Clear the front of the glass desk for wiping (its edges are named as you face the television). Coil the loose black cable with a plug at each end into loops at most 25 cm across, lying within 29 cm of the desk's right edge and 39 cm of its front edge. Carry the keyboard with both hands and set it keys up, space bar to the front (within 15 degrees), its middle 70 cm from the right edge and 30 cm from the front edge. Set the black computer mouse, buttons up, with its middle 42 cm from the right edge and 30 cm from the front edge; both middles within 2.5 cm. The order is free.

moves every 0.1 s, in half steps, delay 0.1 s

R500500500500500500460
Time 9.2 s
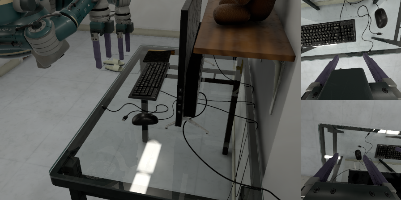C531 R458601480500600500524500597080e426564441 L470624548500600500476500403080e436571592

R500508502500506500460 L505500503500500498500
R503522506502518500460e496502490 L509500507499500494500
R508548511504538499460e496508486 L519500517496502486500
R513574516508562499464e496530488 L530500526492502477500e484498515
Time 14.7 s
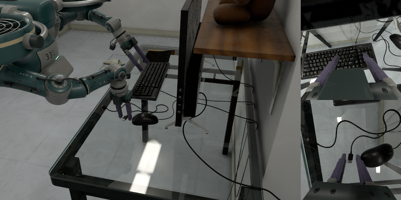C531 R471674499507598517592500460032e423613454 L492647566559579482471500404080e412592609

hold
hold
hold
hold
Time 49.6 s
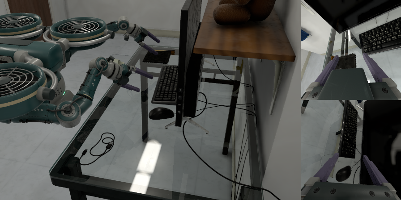C531 R493649526573556539564424489080e426641459 L509648627575564517484542411080e412627608

hold
hold
hold
hold
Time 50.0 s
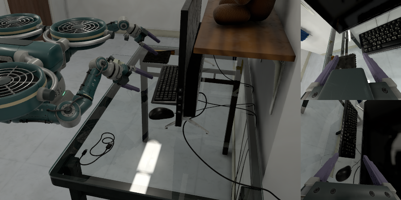C531 R493649526573556539564424489080e426641459 L509648627575564517484542411080e412627608

hold
hold
hold
hold
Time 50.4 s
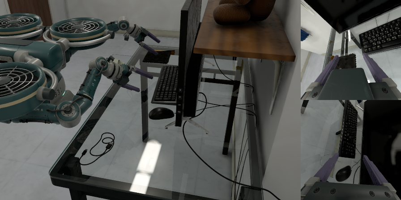C531 R493649526573556539564424489080e426641459 L509648627575564517484542411080e412627608

hold
hold
hold
hold
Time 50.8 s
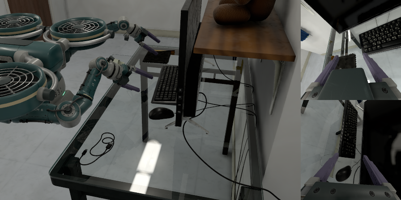C531 R493649526573556539564424489080e426641459 L509648627575564517484542411080e412627608

done
